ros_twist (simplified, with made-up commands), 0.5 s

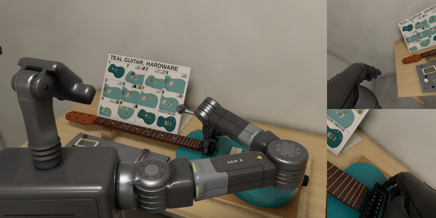R 461 -415 88, 1 1 -100, 91 -41 1, 59, tips 15 -3 125, 15 97 126, 7 45 63, -10 43 56, -22 42 51. L 389 268 460, 1 -1 -100, -100 0 -1, 96, tips 15 12 123, 21 -106 124, 4 -106 125, -13 -107 122, -28 -104 102. Base. Camera -529 -264 817, 86 2 -51, 1 -100 -2

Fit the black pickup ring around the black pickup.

right_twist: {linear: {x: 0.002, y: 0.001, z: -0.006}, angular: {x: -0.03, y: 0.00, z: 0.02}}
right_gripper: {position: 0.044}
right_thumb: {thumb_x: 0.000, thumb_y: 0.000, thumb_z: 0.000}
right_index: {index_x: 0.000, index_y: 0.000, index_z: 0.000}
right_middle: {middle_x: 0.000, middle_y: 0.000, middle_z: 0.000}
right_ring: {ring_x: 0.000, ring_y: 0.000, ring_z: 0.000}
right_little: {little_x: 0.000, little_y: 0.000, little_z: 0.000}
left_twist: {linear: {x: 0.000, y: 0.000, z: 0.000}, angular: {x: 0.00, y: 0.00, z: 0.00}}
left_gripper: {position: 0.096}
left_thumb: {thumb_x: 0.000, thumb_y: 0.000, thumb_z: 0.000}
left_index: {index_x: 0.000, index_y: 0.000, index_z: 0.000}
left_middle: {middle_x: 0.000, middle_y: 0.000, middle_z: 0.000}
left_ring: {ring_x: 0.000, ring_y: 0.000, ring_z: 0.000}
left_little: {little_x: 0.000, little_y: 0.000, little_z: 0.000}
cmd_vel: {linear: {x: 0.000, y: 0.000}, angular: {z: 0.000}}
